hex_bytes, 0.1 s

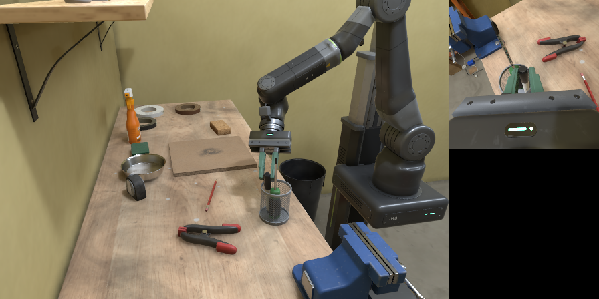R 108 438 749, -15 64 -75, -96 9 27, 19. Camera 568, 0 44 90, 100 1 0

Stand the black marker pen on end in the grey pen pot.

800800800800800800B52
